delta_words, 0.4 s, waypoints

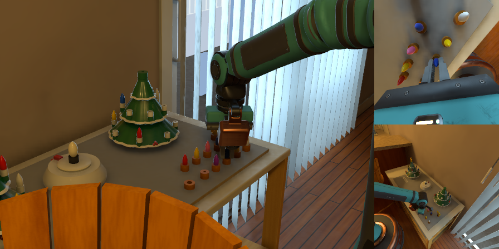R 110 573 1138, 0 100 0, 100 0 6, 12. Camera 613, 1 40 92, 100 -2 0

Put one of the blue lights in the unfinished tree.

R left 118 up 84 away 57 close 3
